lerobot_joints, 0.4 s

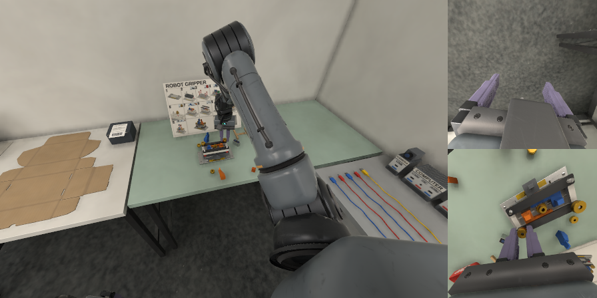R joints -37 142 -66 91 27 38 -145, 232 -736 890, 0 0 -100, 100 4 0, 20. L joints 27 -12 -37 83 18 -114 22, 488 -49 775, 0 0 -100, 0 -100 0, 94. Torso joints 310. Base. Head -84 44. Camera 169 -82 1447, 8 -72 -69, -99 -10 0
{"right_j1.pos": -37.3, "right_j2.pos": 141.8, "right_j3.pos": -66.5, "right_j4.pos": 91.3, "right_j5.pos": 26.7, "right_j6.pos": 37.6, "right_j7.pos": -145.4, "right_grip.pos": 21, "left_j1.pos": 27.3, "left_j2.pos": -12.5, "left_j3.pos": -37.1, "left_j4.pos": 83.4, "left_j5.pos": 18.0, "left_j6.pos": -113.5, "left_j7.pos": 21.6, "left_grip.pos": 100, "t1.pos": 309.5, "forward.pos": 0.0, "left.pos": 0.0, "turn_left.pos": 0.0, "pan.pos": -84.0, "tilt.pos": 43.9}

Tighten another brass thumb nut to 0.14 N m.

{"right_j1.pos": -27.2, "right_j2.pos": 138.4, "right_j3.pos": -62.0, "right_j4.pos": 92.2, "right_j5.pos": 9.4, "right_j6.pos": 39.5, "right_j7.pos": -103.4, "right_grip.pos": 0, "left_j1.pos": 27.3, "left_j2.pos": -12.5, "left_j3.pos": -37.1, "left_j4.pos": 83.4, "left_j5.pos": 18.1, "left_j6.pos": -113.5, "left_j7.pos": 21.7, "left_grip.pos": 100, "t1.pos": 309.6, "forward.pos": 0.0, "left.pos": 0.0, "turn_left.pos": 0.0, "pan.pos": -84.0, "tilt.pos": 43.9}
